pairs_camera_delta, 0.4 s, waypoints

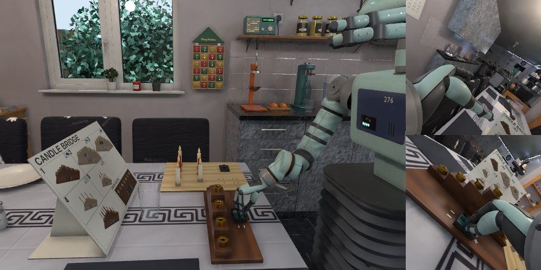R 122 237 770, -24 94 24, -97 -22 -12, 0, tips 13 34 105, 20 40 105, 5 39 104. L 167 -119 303, -87 1 49, 48 -18 86, 81, tips 13 10 103, 18 -89 104, 3 -89 105. Base. Camera 464, 2 -97 -26

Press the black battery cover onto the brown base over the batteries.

R: position x=+2 y=-65 z=+16 rotation rx=-0.3 ry=+0.0 rz=+0.1 grip=+21 thumb thumb_x=+0 thumb_y=-11 thumb_z=+0 index index_x=+0 index_y=+17 index_z=+0 middle middle_x=+0 middle_y=+18 middle_z=+1 | L: position x=-1 y=-1 z=+0 rotation rx=-0.2 ry=-0.1 rz=+0.0 | base forward=+0 left=+0 turn_left=+0.0
